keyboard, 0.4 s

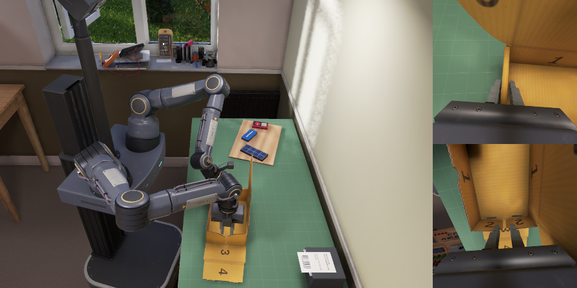R 61 996 751, 1 100 -1, 100 -2 -10, 22. L 89 1050 971, 58 81 -6, -11 0 -99, 19. Base. Camera 1078, 1 62 78, 100 -2 0

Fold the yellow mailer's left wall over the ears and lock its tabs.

R> a6 r12 s7 e1 x10 L> f3 e1 x9
